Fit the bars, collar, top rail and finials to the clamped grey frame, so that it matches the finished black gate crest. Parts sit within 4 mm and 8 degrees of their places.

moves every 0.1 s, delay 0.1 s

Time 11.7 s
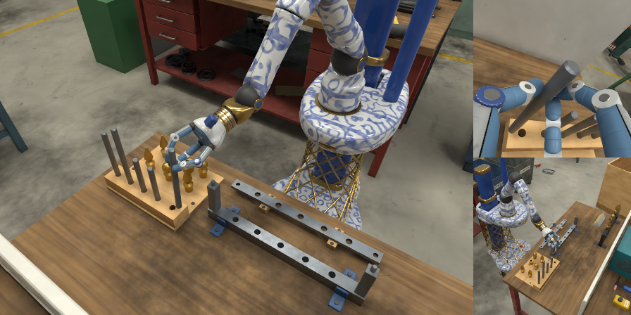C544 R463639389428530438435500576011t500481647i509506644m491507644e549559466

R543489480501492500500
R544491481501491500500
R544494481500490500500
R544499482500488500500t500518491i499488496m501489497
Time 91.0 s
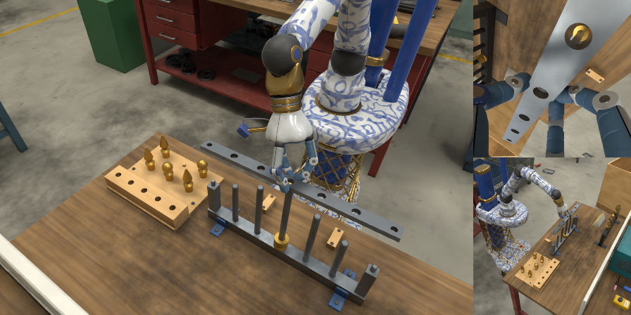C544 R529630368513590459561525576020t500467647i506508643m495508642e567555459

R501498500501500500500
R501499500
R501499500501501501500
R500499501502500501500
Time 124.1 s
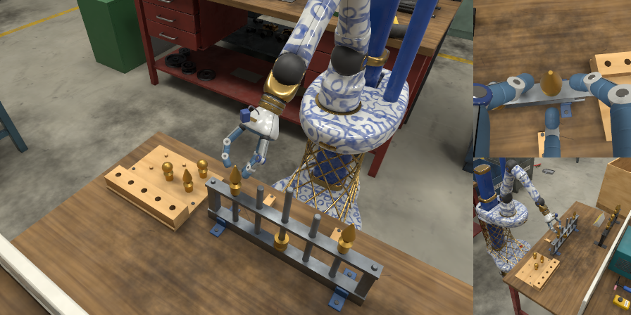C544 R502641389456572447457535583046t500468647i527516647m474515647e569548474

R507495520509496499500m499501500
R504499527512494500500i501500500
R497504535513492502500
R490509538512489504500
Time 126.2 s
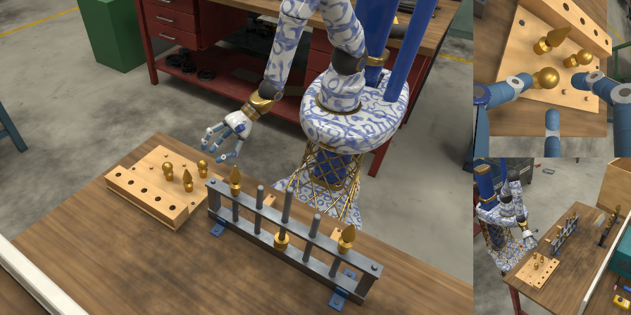C544 R480673435431561461436473572049t500468647i528516647m472517647e548557471

R488513495
R487514494
R490513495
R491512495
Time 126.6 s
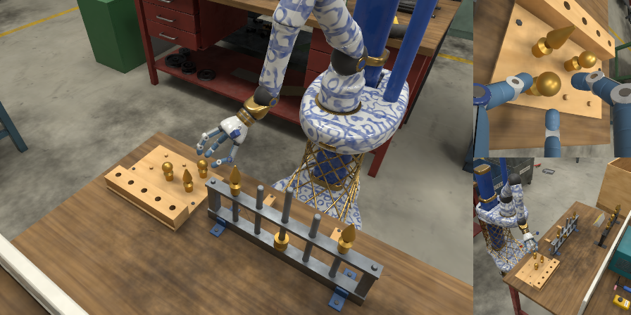C544 R476677433430560461436473572049t500468647i528516647m472517647e543562468

R491511495
R494506497
hold
hold
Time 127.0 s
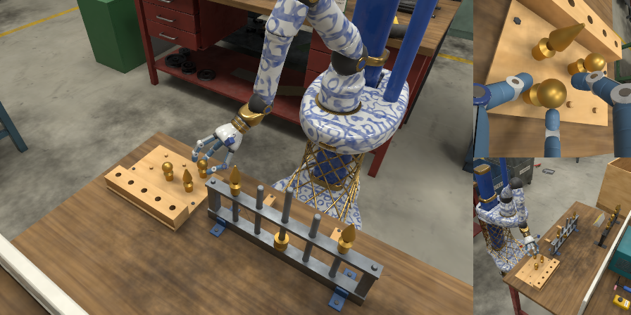C544 R473682431430560461436473572049t500468647i528516647m472517647e539566465

Rt500503500i498499500m503498500
R500500500t500506500i496498500m505497500
Ri496498500m505497500
Rt500506500i496498500m505497500
Rt500505500i496498500m505497500
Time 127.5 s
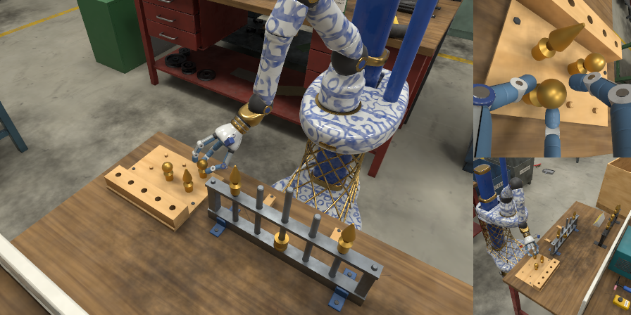C544 R473682431430560461436473572040t500473647i525514647m476514647e539566465

Rt500505500i496498500m505497500
Rt500501500i496497500m505496500
Ri496497500m501499499
Rt500505498i496498498m505497497
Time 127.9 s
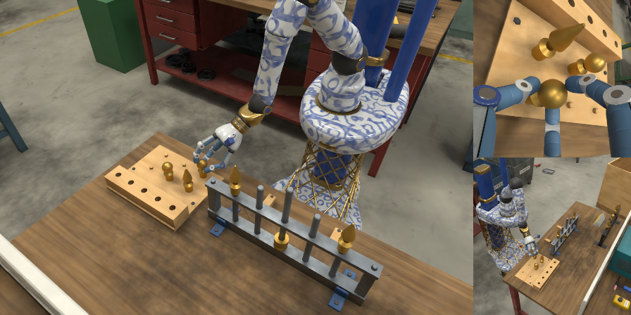C544 R473682431430560461436473572031t500476647i521512647m481511648e539566465

Rt500511496i491495496m511494495
Rt500515494i485492493m517491492
Rt500515494i485491492m517490491
Rt500514494i485491492
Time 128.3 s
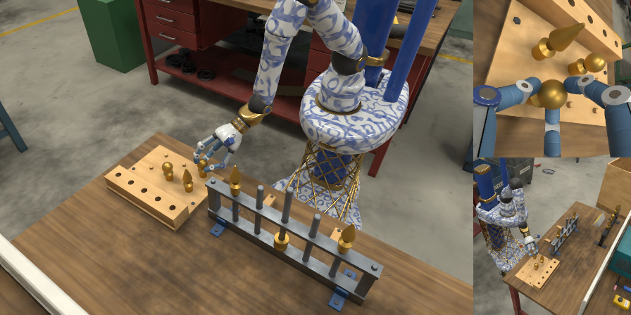C544 R473682431430560461436473572028t500478647i520511646m482511647e539566465

hold
hold
R503488498500499500500
R506476495
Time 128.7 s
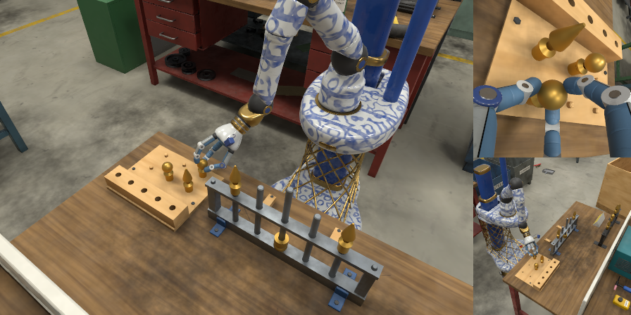C544 R473682431430560461436473572027t500478647i519511646m482511646e539566465

R515473488500497500500
R524474480500495500500
R530473473500494500500
R534472471500494500500
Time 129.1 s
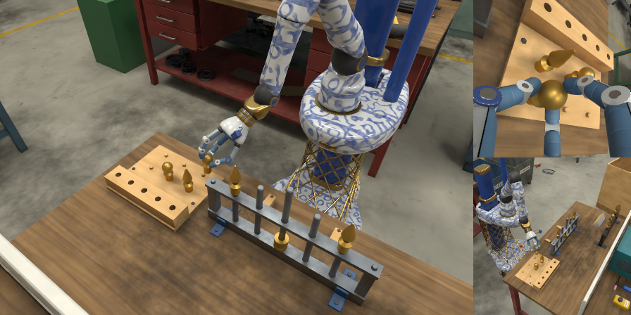C544 R479671426432560457433473569027t500478647i519511646m482511646e549558468

R535473471500493500500
R536473472500492500500
R536472472500492500500
R536472473500491499500
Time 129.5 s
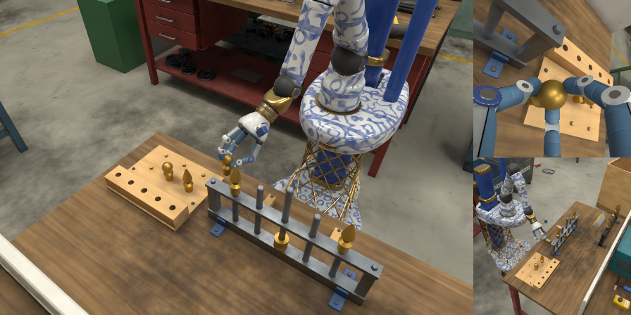C544 R495659413437560451426473561027t500478647i519511646m482511646e564550472

R537472473500490499500
R536472474500490500500
R535472473500489500500
R535471472500488499500
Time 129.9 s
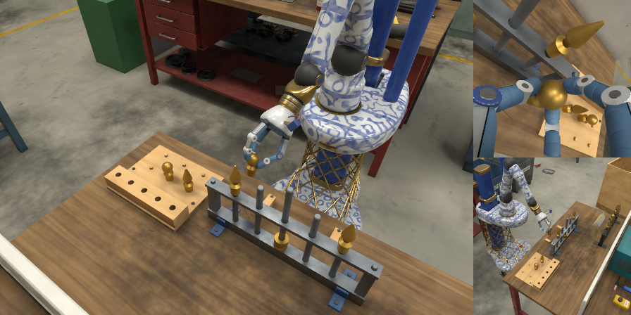C544 R512647400445560443418473550027t500478647i519511646m482511646e576545479

R534471470500487499500
R532472467500487500500
R530475463499487500500
R528477460499488499500
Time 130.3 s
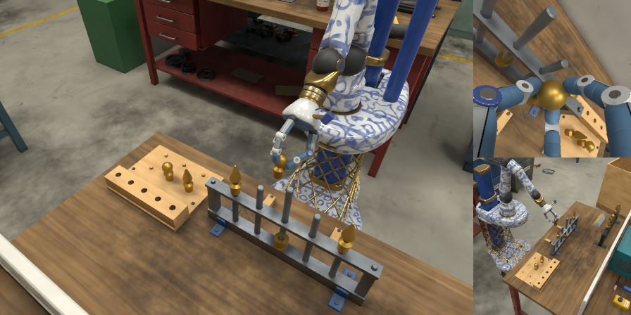C544 R527634387457561434410473534027t500478647i519511646m482511646e582544485

R523481456500489499500
R521484453500491499500
R518489455500493500500
R515493461500496501500i487491493m516489491
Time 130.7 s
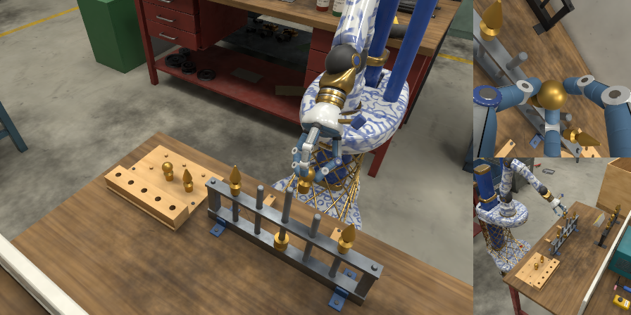C544 R538627368470561427405475519027t500478647i519511646m482511646e583545478

R508501474
R504507486
R501505495
hold
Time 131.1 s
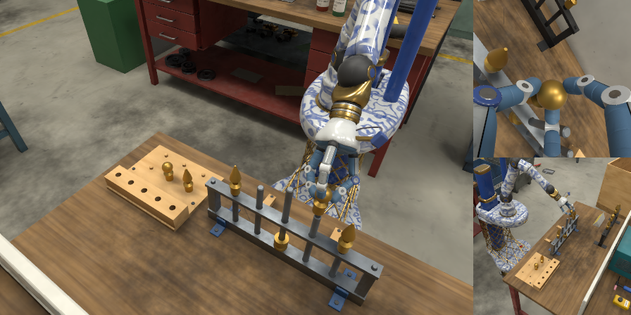C544 R543627355472561426405474515027t500478647i519511646m482510646e587548468

hold
hold
R500500501500500499500
hold
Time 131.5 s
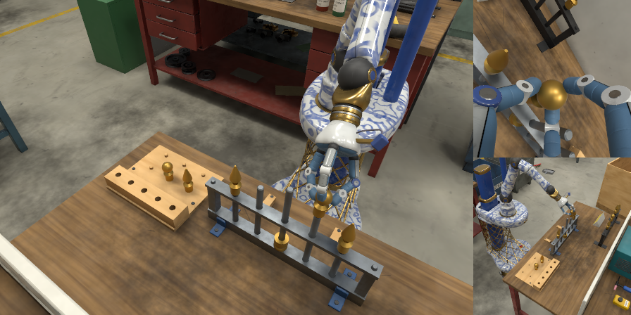C544 R543627355472561426405474515027t500478647i519511646m482510646e586548467

R499500501500500499500
R498501500500500498500
R499501500500500498500
R499501501501500498500
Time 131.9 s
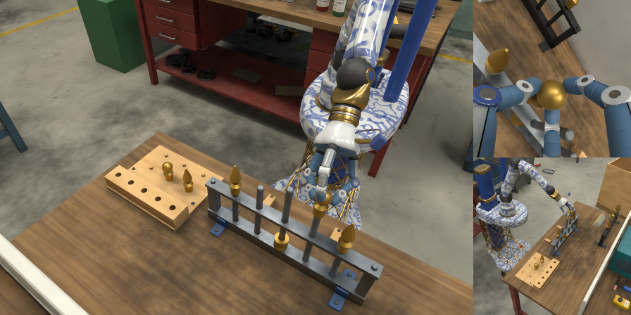C544 R543628355473562426404476515027t500478647i519511646m482510646e585548468

R499501501
R499501500500500499500
R500502500
R500503501
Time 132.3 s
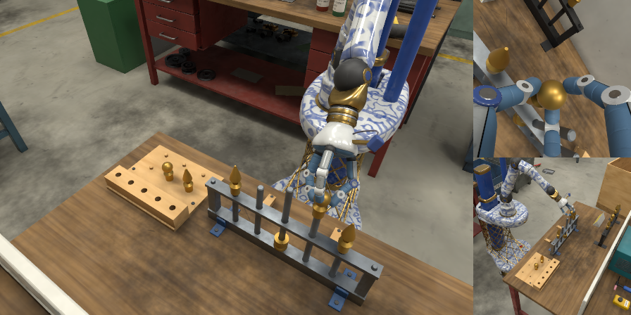C544 R543629355474563427404478515027t500478647i519511646m482510646e584548467

R500503501m515489492
R500503500
R500503500
R500504501
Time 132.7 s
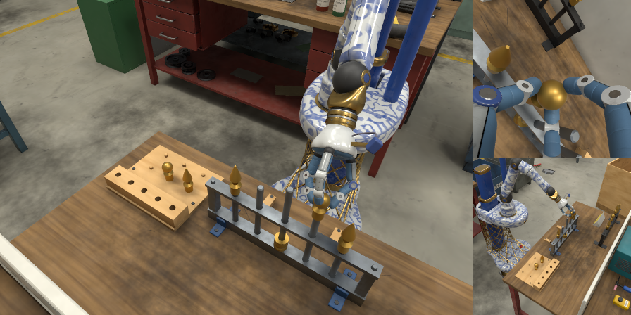C544 R543630355475563427403479515027t500478647i519511646m482510646e582548467

R500504501
R500504500
R500504500
R500504500
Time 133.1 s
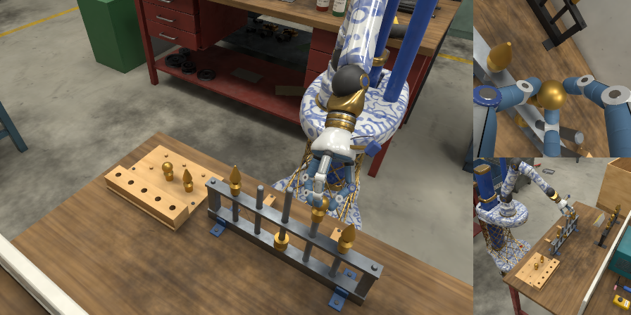C544 R543633355475563427403479515027t500478647i519511646m482510646e580549466

R501504501
R500504501
R500504500
hold
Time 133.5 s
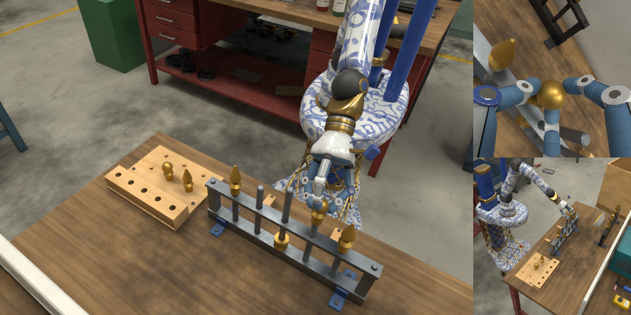C544 R543635355474563427404479515027t500478647i519511646m482510646e578549466

hold
hold
R500500501t500508497i494495497m508495496
Rt500501500i499500500m501500500
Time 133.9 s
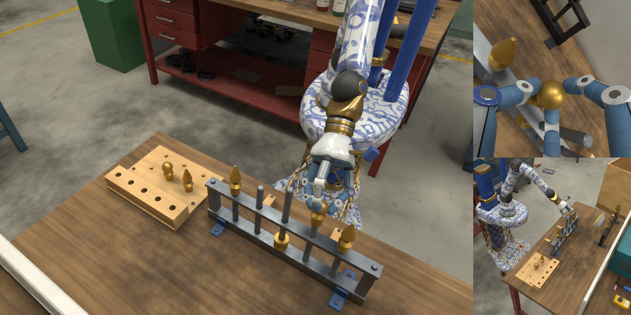C544 R543635355475563427403479515027t500478647i519511646m482510646e578549466

Rt500499500i501500500m499500500
R500500500t500499500i501501500m499500500
Rt500498500i501501500m498501500
Rt500498500i502501500m498501500
Rt500495499i504502500m495503500
Rt500497499
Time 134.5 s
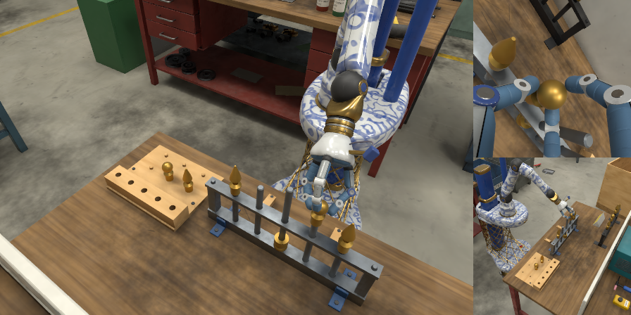C544 R543636355475563427403479515033t500475647i522512646m479512647e578549466

Ri501501501
hold
hold
hold
R502491507t500496500i504502499m497502499
